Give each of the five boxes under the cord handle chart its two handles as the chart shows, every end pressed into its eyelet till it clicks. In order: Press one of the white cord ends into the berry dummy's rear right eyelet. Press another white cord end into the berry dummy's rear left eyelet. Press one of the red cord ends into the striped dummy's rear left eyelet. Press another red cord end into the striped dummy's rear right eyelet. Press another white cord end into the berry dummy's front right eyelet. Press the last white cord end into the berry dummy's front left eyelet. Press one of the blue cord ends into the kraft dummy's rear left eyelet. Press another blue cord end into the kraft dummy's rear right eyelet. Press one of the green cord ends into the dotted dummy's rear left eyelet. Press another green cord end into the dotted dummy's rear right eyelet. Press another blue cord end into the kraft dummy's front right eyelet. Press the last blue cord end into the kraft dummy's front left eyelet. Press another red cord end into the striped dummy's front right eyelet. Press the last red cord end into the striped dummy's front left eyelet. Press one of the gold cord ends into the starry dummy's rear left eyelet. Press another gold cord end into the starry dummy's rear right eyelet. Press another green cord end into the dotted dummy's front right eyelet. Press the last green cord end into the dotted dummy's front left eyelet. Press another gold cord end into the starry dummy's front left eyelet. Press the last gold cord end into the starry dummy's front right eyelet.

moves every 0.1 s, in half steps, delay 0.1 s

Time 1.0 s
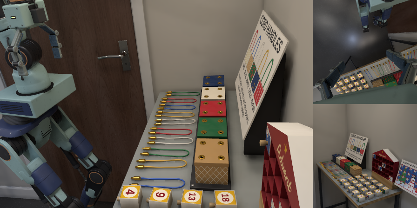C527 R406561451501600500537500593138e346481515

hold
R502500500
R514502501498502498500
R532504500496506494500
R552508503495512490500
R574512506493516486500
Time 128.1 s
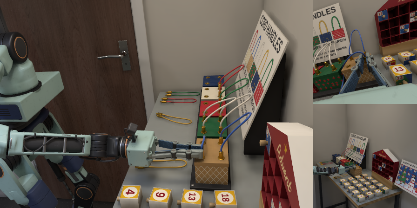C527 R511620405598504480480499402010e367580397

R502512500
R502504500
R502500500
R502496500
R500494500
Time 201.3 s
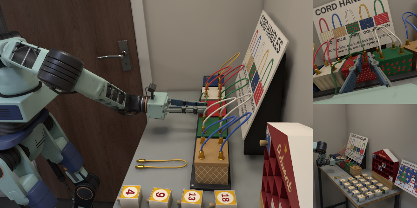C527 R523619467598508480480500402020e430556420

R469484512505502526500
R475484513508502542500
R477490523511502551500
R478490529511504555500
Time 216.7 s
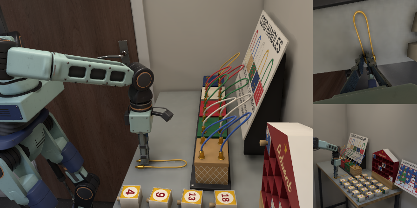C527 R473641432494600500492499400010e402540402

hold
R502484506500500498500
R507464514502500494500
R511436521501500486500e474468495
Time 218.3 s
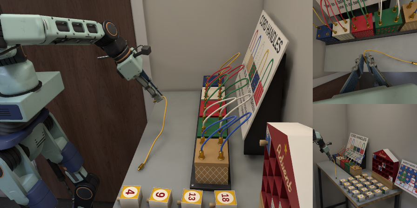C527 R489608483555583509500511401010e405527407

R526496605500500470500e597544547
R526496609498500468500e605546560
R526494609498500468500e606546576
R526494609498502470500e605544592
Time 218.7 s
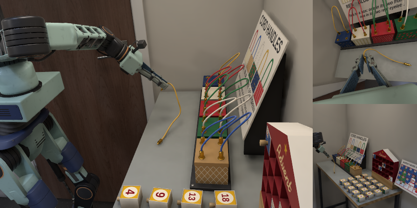C527 R495607506573568509504510401010e427536420

R528496607496502470500e600542609
R530498605494504470500e593540623
R534498602494506470500e579538628
R551498593494506470500
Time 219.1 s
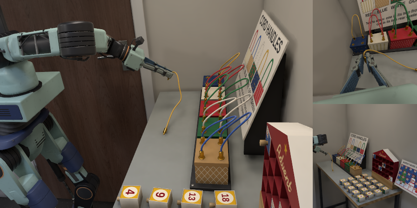C527 R502606529586551505503506400010e447545445

R570498578494506470500
R589498553496506470500
R602502530496506470500
R609504512496506470500
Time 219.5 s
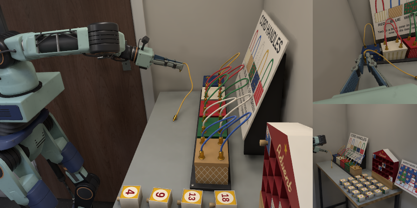C527 R518605544595530499498502400010e455552466

R606508502496504470500
R586520497499502474500
R558534497499502482500
R532538496499502490500
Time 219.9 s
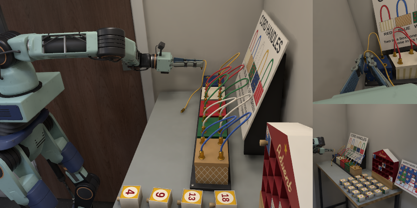C527 R538608546599510495495501400010e456560474

R514534495
R504522496
R502512496
hold
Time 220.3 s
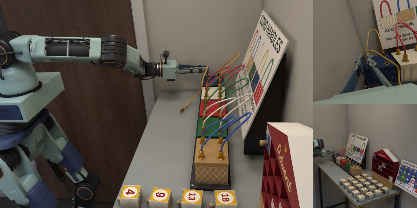C527 R540614545600507494494500400010e456564476

hold
R500502498
hold
hold
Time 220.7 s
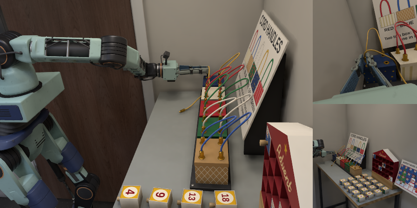C527 R541615545600507494494500400010e456564476

hold
hold
hold
R500502500
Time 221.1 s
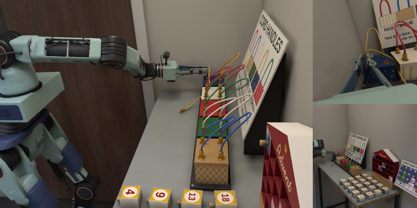C527 R541615545600507494494500400010e456564476

R500504498
R500508498
R500512500
R500516502
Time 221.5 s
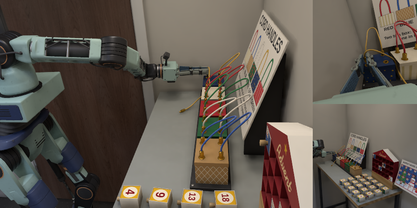C527 R541616545600507494494500400010e455565476

R500518500
R500518500
R500518500
R500522500
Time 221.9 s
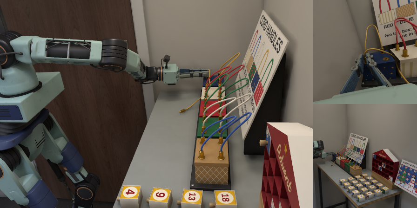C527 R541618545600506494494501400010e455567477

R500524500
R500524500
R500524498
hold
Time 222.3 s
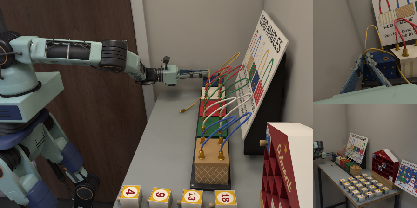C527 R541619545600504494494501400010e455568478

hold
R500516498
R500506500
R500502500
R498498500
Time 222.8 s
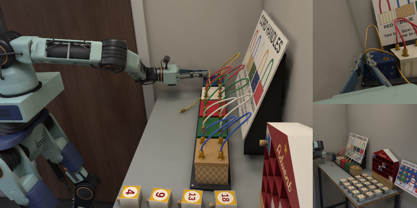C527 R541619545600506494494500400010e455567477

R498496498
hold
R498496498500500500500
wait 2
R498500498
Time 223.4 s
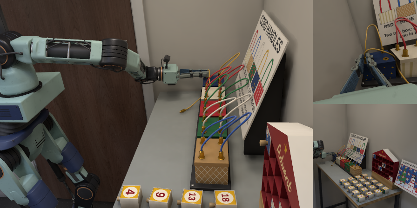C527 R541619545600507495495500400010e455566477

R498502498500500500510
R498504498
hold
hold
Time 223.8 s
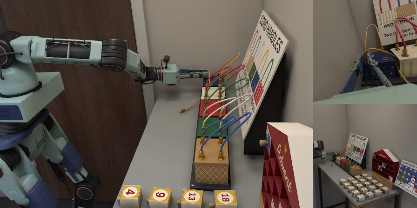C527 R540619545600507495495500400020e455567477

hold
hold
R484492501500500502500
R466484500500498508500
R455480490501496524500
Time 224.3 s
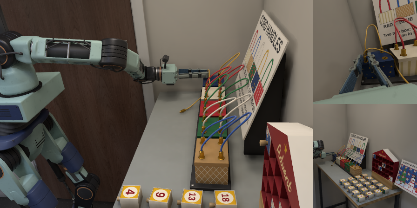C527 R537618545599510495495500400021e455565475

R455482480498494542500
R456490468495492550500
R460496460491492555500
R465502452489490555500
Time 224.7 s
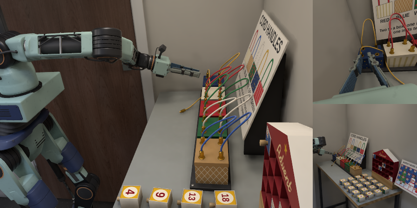C527 R528616538590543499500496400021e453550460

R467504450487486555500
R469508450485484553500
R471510451485482553500
R473514453487480553500e476458465
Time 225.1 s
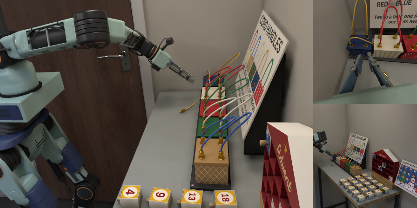C527 R521617527567574501515488402021e447535449

R476516455489478551500e482478473
R478518455489476551500e491494482
R480520457491476551500
R480528459491478553500
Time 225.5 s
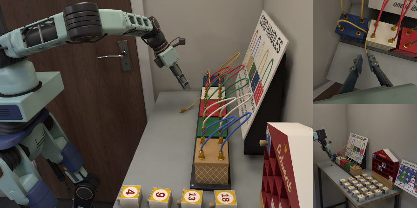C527 R516621518535594503535490407021e445534444

R482530463491478549500
R482528471490480543500
R487524477492486534500
R491518484491490525500
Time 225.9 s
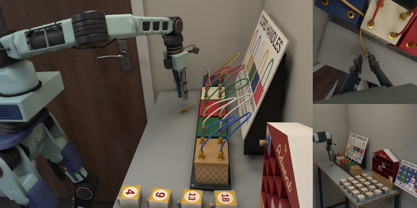C527 R512627511503600500550499413021e449540450

R495512488493494514500
R496508494494496508500
R498504496
hold
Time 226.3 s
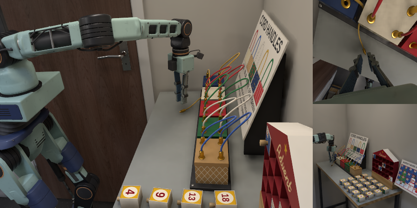C527 R511629510495600496553500415020e451542454

R500500498500500500500
hold
hold
hold
R506510504
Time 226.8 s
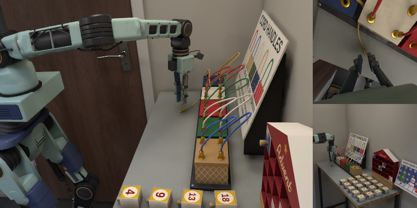C527 R511629509495600496553500415021e451542454

R512522507500498502500
R515534511498496502500
R515540509498496502500
R510540507
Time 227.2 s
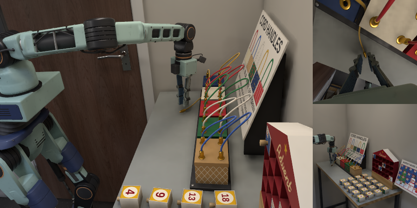C527 R514635511493600496555500416021e453547459

R504534502e504530506
R502524500e500520498
R500516498
hold
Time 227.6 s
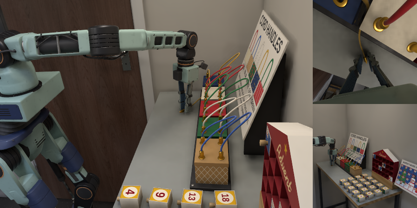C527 R515641511493600496555500416020e453551460

hold
hold
R498504500500500502490
R498504500500500502490
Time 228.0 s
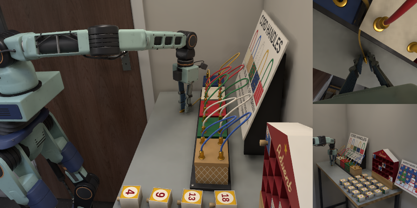C527 R515641511493600495555500416020e453551460

R498506500500500500490
R498504502500500500488
hold
hold
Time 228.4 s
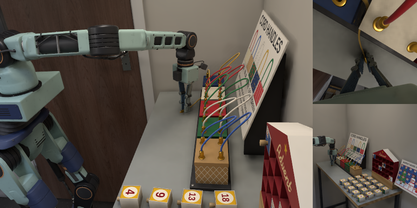C527 R515641511494600495555499416011e453551460

hold
hold
R500486504502500498500
R500466508506504492500
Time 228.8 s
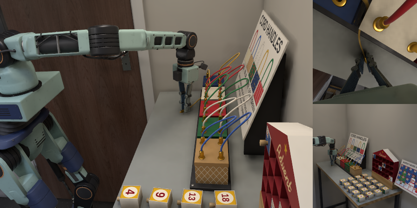C527 R515640512494600496555500416010e453550460

R503442510513512479500
R503426512520518469500
R501416512522522463500
R501414514522524461500e452442425
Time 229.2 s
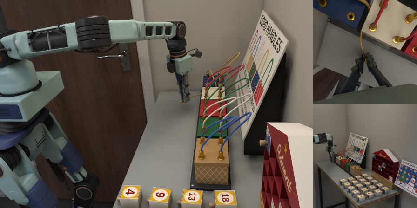C527 R515625514516598507544499410010e447538445

R501412518520524457500e453442441
R501412518518524457500e455442454
R501416518516522457500e465446474
R507418520514524455500e473454487
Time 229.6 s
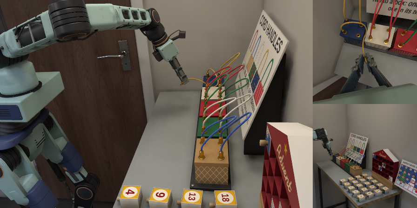C527 R515606518549586513527499404010e437526435

R515422521512524455500e488466505
R527426525509524453500e505482520
R550444527507524452500e528508539
R568468528505526452500e547534556
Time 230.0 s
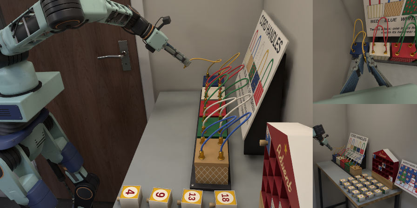C527 R521591523577563508510500401010e438522439

R578502528503526452500e560560569
R575532524501526450500e565586581
R555564517497524450500e561608591
R531586510495524452500
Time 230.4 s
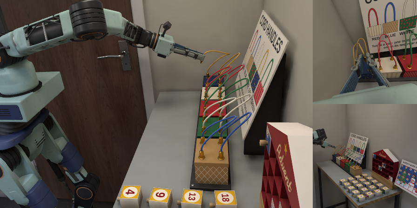C527 R536596528594532492492500400010e450539455

R510582505494520458500
R500570502494516466500
R498554500495512480500
R498538498
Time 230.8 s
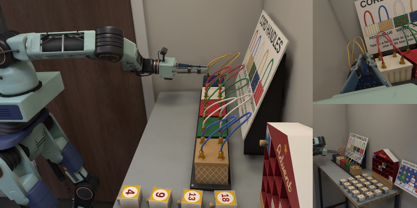C527 R537611529598507480480500402010e455558470

R498524498
R500512498
R500506500
R500504500
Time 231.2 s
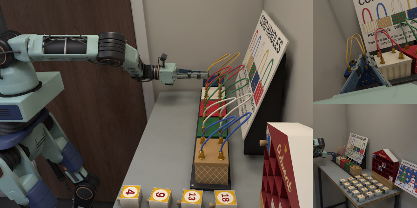C527 R537614529598507480480500402010e455560471

hold
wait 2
R500502500
R500506500
R500512500
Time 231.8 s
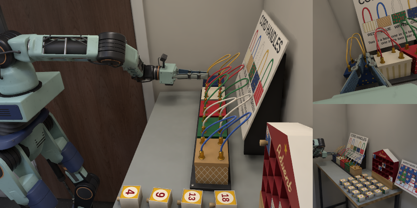C527 R537614529598508480480500402010e455561471

R500514500
R500516500
R500518500
R500518500
